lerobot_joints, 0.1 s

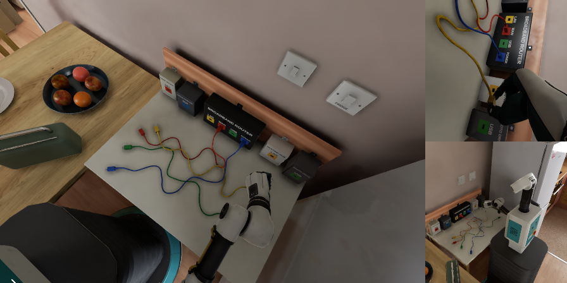R joints 13 22 102 33 -54 -74, 580 -337 90, 66 -39 -64, 50 86 0, 3, tips 15 34 124, 16 60 125, 7 45 63, -10 42 56, -22 42 51. Torso joints 353. Base. Camera 311 -238 787, 37 18 -91, 57 -82 7
{"j1.pos": 12.9, "j2.pos": 22.3, "j3.pos": 102.2, "j4.pos": 33.4, "j5.pos": -54.0, "j6.pos": -74.2, "grip.pos": 3, "thumb_x.pos": 15.1, "thumb_y.pos": 34.4, "thumb_z.pos": 124.1, "index_x.pos": 15.6, "index_y.pos": 59.9, "index_z.pos": 125.0, "middle_x.pos": 6.7, "middle_y.pos": 44.8, "middle_z.pos": 62.6, "ring_x.pos": -9.7, "ring_y.pos": 42.2, "ring_z.pos": 56.0, "little_x.pos": -22.0, "little_y.pos": 42.0, "little_z.pos": 51.0, "t1.pos": 353.1, "forward.pos": 0.0, "left.pos": 0.0, "turn_left.pos": 0.0}

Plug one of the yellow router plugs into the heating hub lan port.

{"j1.pos": 19.0, "j2.pos": 23.8, "j3.pos": 93.4, "j4.pos": 48.7, "j5.pos": -56.1, "j6.pos": -90.6, "grip.pos": 0, "thumb_x.pos": 16.3, "thumb_y.pos": 47.2, "thumb_z.pos": 119.9, "index_x.pos": 17.6, "index_y.pos": 47.3, "index_z.pos": 120.5, "middle_x.pos": 6.6, "middle_y.pos": 44.9, "middle_z.pos": 62.6, "ring_x.pos": -9.9, "ring_y.pos": 42.0, "ring_z.pos": 56.0, "little_x.pos": -21.7, "little_y.pos": 42.0, "little_z.pos": 51.0, "t1.pos": 353.1, "forward.pos": 0.0, "left.pos": 0.0, "turn_left.pos": 0.0}
